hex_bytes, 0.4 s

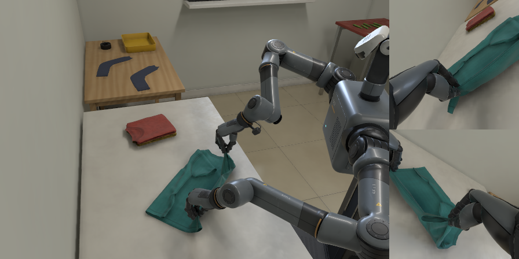R 132 746 918, 0 100 1, -99 0 15, 0, tips 16 38 125, 24 50 125, 6 50 125, -13 48 121. L 26 824 677, -12 99 7, 85 14 -50, 0, tips 17 -38 124, 24 -52 125, 6 -49 125, -13 -48 121. Base. Camera 1671, 1 58 81, 100 -2 0

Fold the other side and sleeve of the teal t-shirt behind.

7CE8708048017FD7C3FFF8008008008008008008008008008008008008047217EB874806801FFF800800800800800800800800800800800800800800800
